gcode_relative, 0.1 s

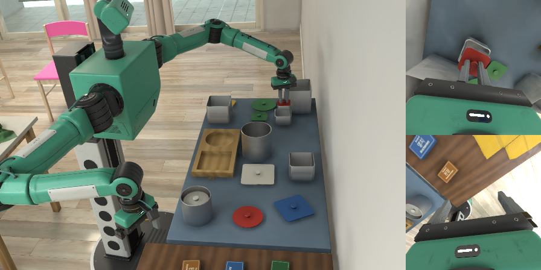R 357 -583 261, 0 1 -100, -35 -94 -1, 110. L 609 505 122, 1 -1 -100, -92 -40 -1, 18. Base. Camera 839 -1334 1131, -28 79 -54, 96 28 -9

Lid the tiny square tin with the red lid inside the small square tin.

T2 G91 G1 X-1.1 Y1.4 Z-3.5 A0.0 B0.0 C0.5 S0.3
